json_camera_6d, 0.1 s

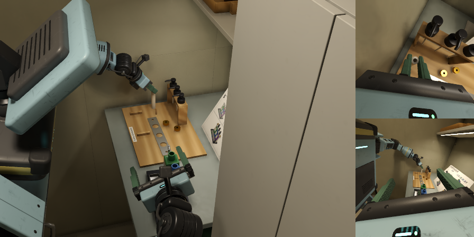R -50 105 969, -26 -53 81, 91 -41 2, 110. L -108 -128 1770, 53 42 74, 52 52 -67, 16. Base. Camera 1081, 2 -80 -60
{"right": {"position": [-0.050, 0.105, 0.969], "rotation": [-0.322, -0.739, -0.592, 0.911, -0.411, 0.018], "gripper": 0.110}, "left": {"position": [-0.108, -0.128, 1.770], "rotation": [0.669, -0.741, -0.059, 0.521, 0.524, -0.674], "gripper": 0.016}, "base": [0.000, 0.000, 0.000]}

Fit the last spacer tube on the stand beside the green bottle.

{"right": {"position": [-0.050, 0.105, 0.969], "rotation": [-0.322, -0.739, -0.592, 0.911, -0.411, 0.018], "gripper": 0.110}, "left": {"position": [-0.108, -0.132, 1.767], "rotation": [0.669, -0.741, -0.059, 0.521, 0.525, -0.673], "gripper": 0.001}, "base": [0.000, 0.000, 0.000]}
